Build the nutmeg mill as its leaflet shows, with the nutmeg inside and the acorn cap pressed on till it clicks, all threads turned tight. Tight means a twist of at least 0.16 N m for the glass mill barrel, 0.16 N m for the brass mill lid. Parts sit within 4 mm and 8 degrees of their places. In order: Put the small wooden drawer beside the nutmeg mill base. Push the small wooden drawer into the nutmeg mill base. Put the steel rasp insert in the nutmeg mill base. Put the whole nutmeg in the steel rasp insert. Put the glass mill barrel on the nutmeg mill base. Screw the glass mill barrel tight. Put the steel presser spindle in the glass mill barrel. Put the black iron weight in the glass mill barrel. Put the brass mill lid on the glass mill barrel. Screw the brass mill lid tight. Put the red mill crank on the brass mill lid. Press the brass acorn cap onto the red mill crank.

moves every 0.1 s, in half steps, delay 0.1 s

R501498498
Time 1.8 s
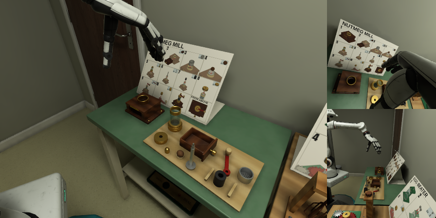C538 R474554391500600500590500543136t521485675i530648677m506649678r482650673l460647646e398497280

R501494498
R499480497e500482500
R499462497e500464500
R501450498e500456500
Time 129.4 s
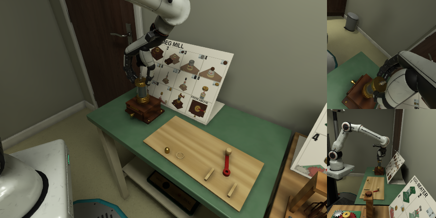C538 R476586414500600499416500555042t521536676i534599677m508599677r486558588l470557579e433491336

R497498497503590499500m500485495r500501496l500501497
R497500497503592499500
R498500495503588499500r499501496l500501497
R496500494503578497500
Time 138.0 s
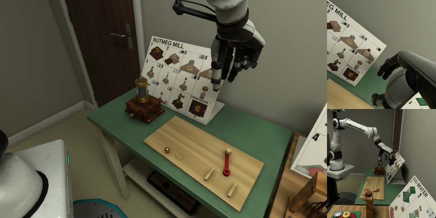C538 R546568374500600499561501579057t521527676i534606678m509606678r486557593l470555584e430485316

R535550456501446503500
R531554455501444503500
R527558453502444501500
R520562454502446501500
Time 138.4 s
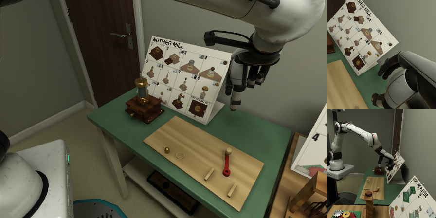C538 R554579364501600499522501597057t521527676i534606678m509606678r486557593l470555584e448494315

R514568454501446503500
R507574453498444504500
R498576455498446504500
R489578456499448502500
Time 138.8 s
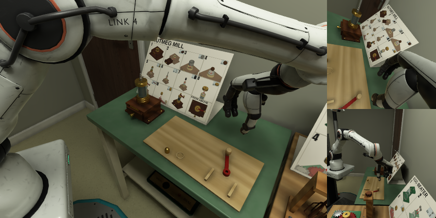C538 R557594354501600500480500598057t521527676i534606678m509606678r486557593l470555584e465508314

R484568462499456502500
R482554472498468504500
R486534483497480503500
hold
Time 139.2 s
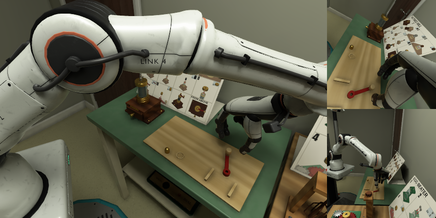C538 R554608347501600501451499587057t521527676i534606678m509606678r486557593l470555584e473518313

hold
hold
hold
R497500501
hold
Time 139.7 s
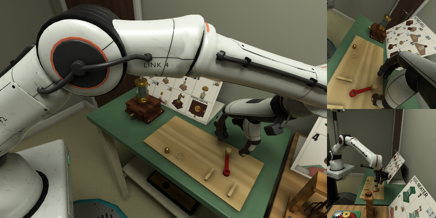C538 R554608347500600500450500587057t521527676i534606678m509606678r486557593l470555584e474520313

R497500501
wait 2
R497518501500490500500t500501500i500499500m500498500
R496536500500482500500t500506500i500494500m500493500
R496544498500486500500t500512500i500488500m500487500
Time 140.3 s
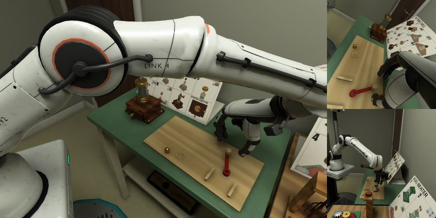C538 R553610347500600500448500585057t521527676i534606678m509606678r486557593l470555584e475521313

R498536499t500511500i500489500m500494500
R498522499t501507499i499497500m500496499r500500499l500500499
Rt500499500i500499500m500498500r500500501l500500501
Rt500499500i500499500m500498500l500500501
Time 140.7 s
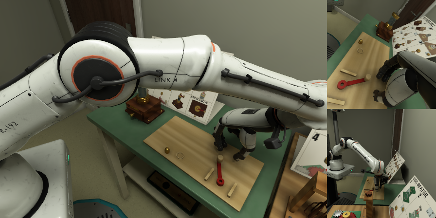C538 R553618347500600500442500582035t521539676i534594678m509596678r486557593l470555584e478525314

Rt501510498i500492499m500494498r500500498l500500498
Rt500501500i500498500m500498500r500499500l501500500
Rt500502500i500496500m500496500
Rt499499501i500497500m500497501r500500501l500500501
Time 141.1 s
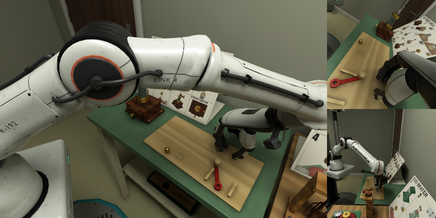C538 R553618347500600500442500582025t522544675i533590677m509591677r486557592l470555583e477525314

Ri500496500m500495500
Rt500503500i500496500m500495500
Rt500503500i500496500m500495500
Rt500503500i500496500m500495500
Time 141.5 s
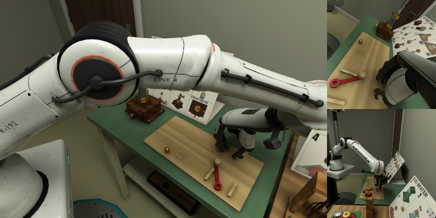C538 R553618347500600500442500582022t521543676i534587678m509587678r486557593l470555584e477525314

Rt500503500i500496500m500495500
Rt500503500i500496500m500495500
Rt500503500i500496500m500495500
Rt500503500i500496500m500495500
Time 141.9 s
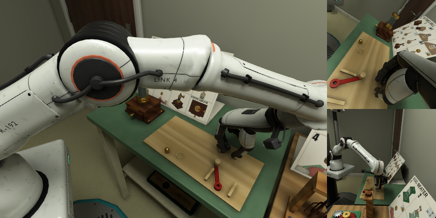C538 R553618347500600500442500582013t522547676i534582678m509581678r486557593l470555584e477525314

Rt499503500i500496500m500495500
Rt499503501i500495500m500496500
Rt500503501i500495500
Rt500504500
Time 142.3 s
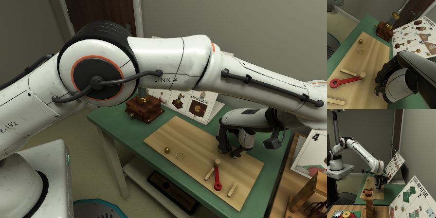C538 R553618347500600500442500582004t521550676i534577678m509575678r486557593l470555584e477525314

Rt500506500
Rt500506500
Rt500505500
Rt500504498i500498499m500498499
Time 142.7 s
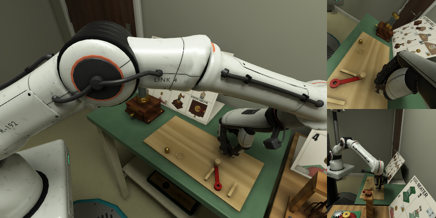C538 R553618347500600500442500582000t521556677i534573678m509574678r486557593l470555584e477525314

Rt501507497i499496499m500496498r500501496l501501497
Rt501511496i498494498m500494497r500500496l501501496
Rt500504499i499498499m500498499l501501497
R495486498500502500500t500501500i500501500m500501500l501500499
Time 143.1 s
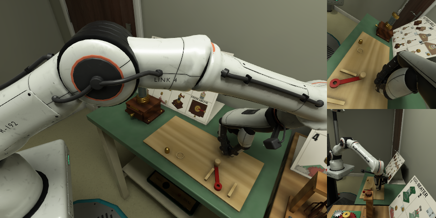C538 R553618347500600500442500582000t521559676i533572678m509572677r486558590l470556582e477525314

R490464493t500492501i501511502m500510501r500500501l501499502
R473450477500504500500t500484501i502517501m500513501r500500503l500500503
R450454459500508500500t500482500i500518500m500519500l500500503
R446472454500508500500t500488500i500512499m500513500r499500503l500500502
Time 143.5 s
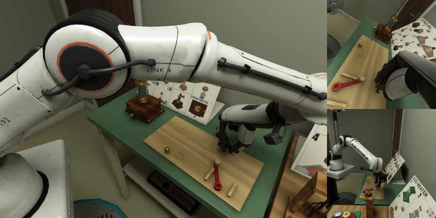C538 R551612345500600500444500583008t521552677i534581679m509580678r486557591l470556582e474519313

R453488458
R472500475501502503500i500502500r500500501
R487502490
R496500498
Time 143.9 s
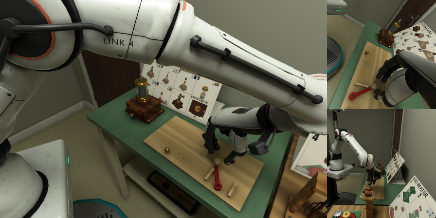C538 R541608337501600501448500585032t521540677i534593678m509593678r486557594l470556584e465508309

hold
hold
hold
R498518499
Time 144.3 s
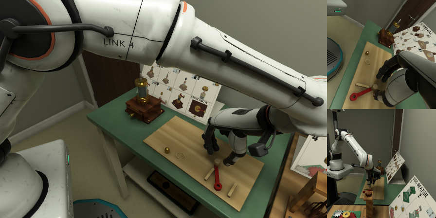C538 R541609336500600500448500585032t521540677i534593678m509593678r486557594l470556584e466508309

R498536499500498500500
R498544499
R498538499
R498520499
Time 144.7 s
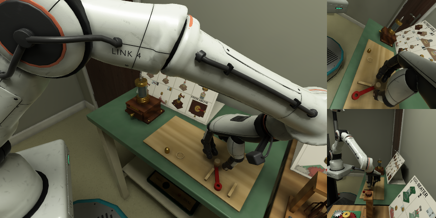C538 R541615336499600500447499585032t521540677i534593678m509593678r486557594l470556584e468511309

hold
hold
hold
hold
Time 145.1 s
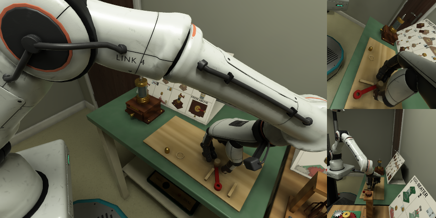C538 R541618336500600500447500585032t521540677i534593678m509593678r486557594l470556584e469512309

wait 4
Rt500506500i500495500m500495500
hold
Rt500506500i500495500m500495500
Rt500505500i500494500m500495500
Rt500504500i500495500m500495500
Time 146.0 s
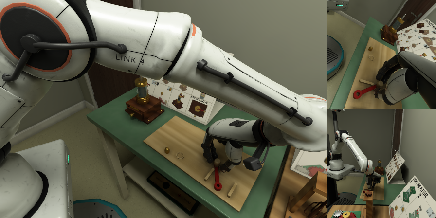C538 R541618336500600500447500585022t521545677i534588678m509588678r486557594l470556584e469512309

Rt500505500i500494500m500495500
Rt500505500i500494500m500495500
Rt500500499i500494500m500499500
R500498500t500503499i499498499m500498499
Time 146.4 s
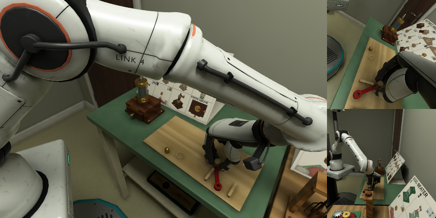C538 R541618336500600500447500585012t521550677i534582679m509584678r486557594l470556584e469512309

Rt501508497i499498498m499497498r500500498l500500498
Rt501512497i499498498m499496498r500500496l500500496
Rr500500496l501500496
Rt500509498i499496499r500500496l501501496
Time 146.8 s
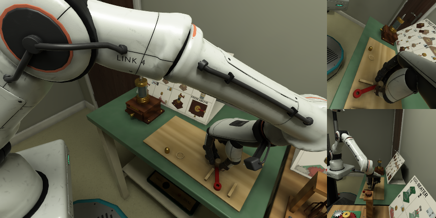C538 R541618336500600500447500585010t522551676i534581678m509583678r486557592l470556583e469512309

Rt500508498r500500496l501501496
Rr500500496
Rr500501496l500501497
Rr499501496l500501497
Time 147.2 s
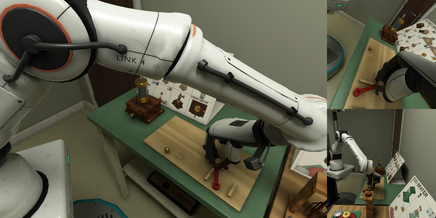C538 R541618336500600500447500585010t522551676i534581678m508583678r486557586l470557578e469512309

R497488503498502499500
R496468509498506499500r499501496l500501497
R489450526500512500500
R476440549500520500500
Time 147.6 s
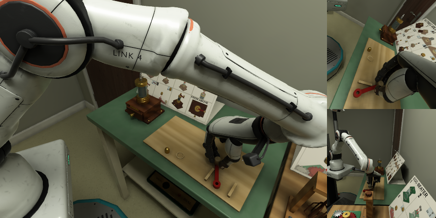C538 R541615337500600500449500586010t521551677i534581678m508583678r486558582l469558574e467510309

R464436567500530500500t500510497i499495499m500495498r500502499l500501499
R455432578500538500500t500511496i499495498m500494497
R450434583500542500500t500512496i499494498r500502499
R448438584500544500500r500502499
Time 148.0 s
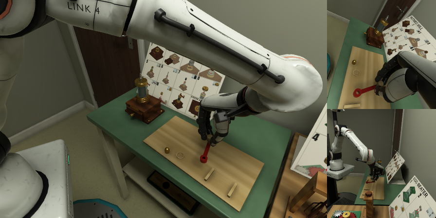C538 R534602351499600499469501595009t521551676i534581678m508583678r486559580l469560573e454498312

R448438584500544500500m500494498
R447438586500546500500
R444440587501548498500
R443442584503548499500
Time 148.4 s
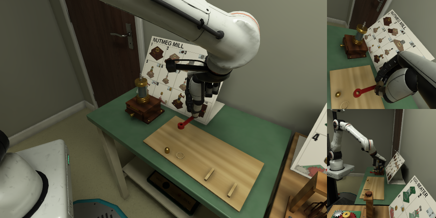C538 R523588370498600497503503600009t521551676i534580678m509583678r486561579l469560572e435487315

R447446581503546499500
R448448580502544501500
R450452574500540500500
R452456571501536498500
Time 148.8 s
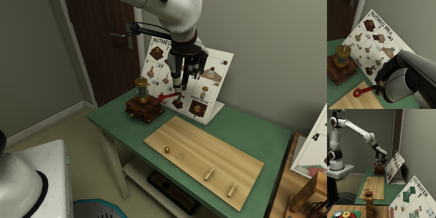C538 R511577388496600498538503592009t521551676i534580678m509583678r486561579l469560572e417481315

R452458571503534499500
R450462570502532501500
R450468570500530500500
R455480557500524500500
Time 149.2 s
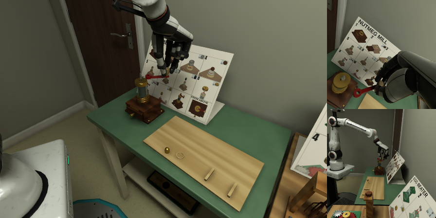C538 R501568404496600499561504579009t521551676i534580678m509583678r486561579l469560572e408480313

R463494539503516499500
R476502520503508499500
R491500505502502501500
hold
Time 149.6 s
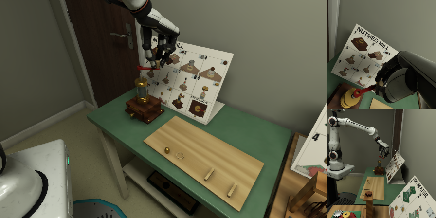C538 R493567414496600499571503570009t521551676i534580678m509583678r486561579l469560572e406480313

hold
hold
hold
R499500497
R500500496
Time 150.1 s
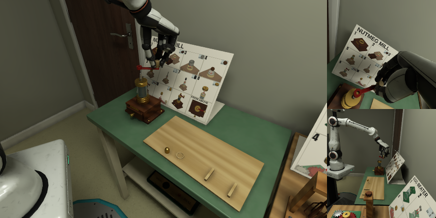C538 R493567414496600500571503570009t521551676i534580678m509583678r486561579l469560572e406480314

hold
hold
R499510497504494495500
R496520498508488492500
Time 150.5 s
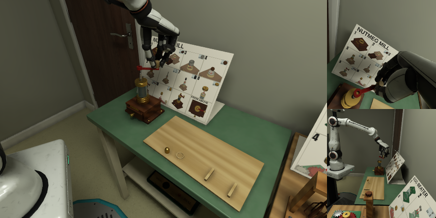C538 R493567414496600500571503570009t521551676i534580678m509583678r486561579l469560572e406480313

R497522497506492496500
R499518497
R501516498
R503514499
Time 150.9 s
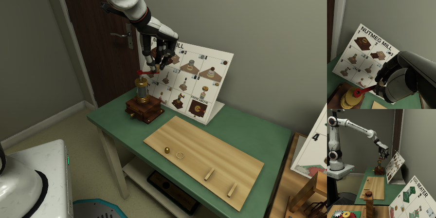C538 R493571414499600503567498574009t521551676i534580678m509583678r486561579l469560572e405479313

R502508496
hold
hold
hold
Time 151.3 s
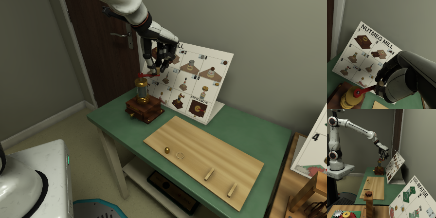C538 R493574414499600503567498574009t521551676i534580678m509583678r486561579l469560572e406480313

R501498492500512500500t500510497i498495498
R501498483500524500500t500508498i499496499m500495498
R494498478500532500500t500506498i499497499m500496498
R491498476501538498500t500505499m500497499
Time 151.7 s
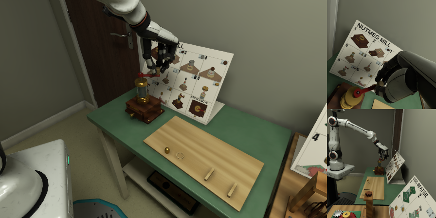C538 R493574413499600504574498568009t521551676i534580678m509583678r486561579l469560572e405479312

R490498474499544497500i499498499r499500501l501499501
R491498470498550499500t499505499m500498499r499499502l501499502
R489498469498552499500t500504499i499499500r500499503
R484498471498554499500r500499503l501499502
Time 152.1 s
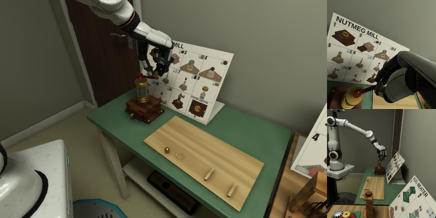C538 R491574407500600505592498540010t521550677i534581678m509583678r485561580l469559573e401479309

R481496474498552499500l501499502
R481498474498552499500r500499502l501499502
R488498484497534501500t499504499
R497498497497506501500r500500501
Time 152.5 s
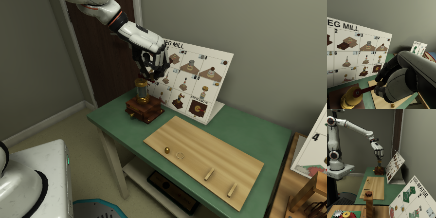C538 R488574401503600505600497500011t521550677i533581678m509583678r486559584l470558576e401479309

R505502504497488501500r500500501l500500501
R507504505497482501500
R507506503500484500500
R505506502500488500500
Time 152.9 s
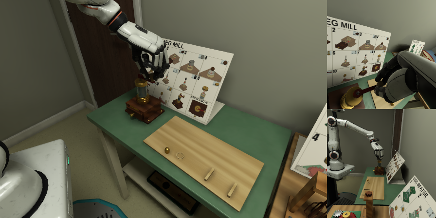C538 R488574402502600503600498503011t521550677i533581678m509583678r486559585l469557577e401479310

R502506501500492500500
hold
hold
hold
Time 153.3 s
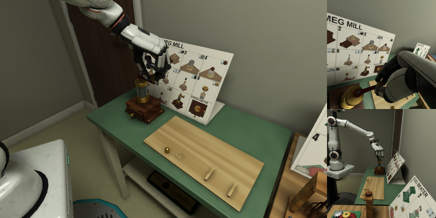C538 R489576403502600503600498510011t521550677i533581678m509583678r486559585l469557577e402479310

hold
Rt500502500i500499500m500499500
Rt500501500i500499500m500499500
Rt500499500i500501500m500501500
Rt500498500i500502500m500502500
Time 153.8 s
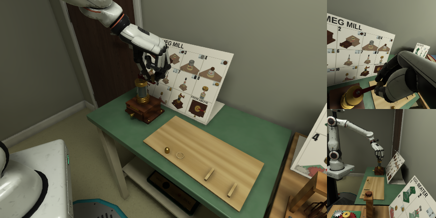C538 R489576403502600503600498510012t521550677i533581679m509584678r486559585l469557577e401479309

Rt500497500i500503500m500503500
Rt500497500i500503500m500503500
Rt500492500i500509500m500508500r500500503l500500502
Rt501494500l501498504
